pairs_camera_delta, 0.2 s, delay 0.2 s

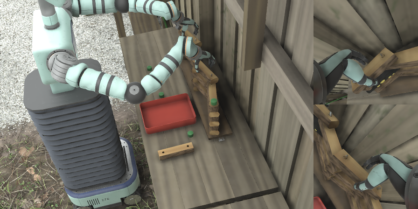R 216 -168 1769, 11 69 72, 88 -40 25, 56, tips 13 5 105, 20 74 106, 5 72 105. L 166 -348 1950, 11 69 72, -87 42 -27, 54, tips 13 -4 105, 20 -71 105, 5 -71 105. Base. Camera 1372, -11 -69 -72

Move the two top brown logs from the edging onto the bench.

R: position x=+2 y=+10 z=+11 rotation rx=+0.0 ry=+0.1 rz=+0.0 grip=-12 thumb thumb_x=+0 thumb_y=+6 thumb_z=+0 index index_x=+0 index_y=-5 index_z=+0 middle middle_x=+0 middle_y=-8 middle_z=+0 | L: position x=+2 y=+10 z=+11 rotation rx=-0.1 ry=+0.1 rz=+0.0 grip=-12 thumb thumb_x=+0 thumb_y=-5 thumb_z=+0 index index_x=+0 index_y=+8 index_z=+0 middle middle_x=+0 middle_y=+8 middle_z=+0 | base forward=+0 left=+0 turn_left=+0.0
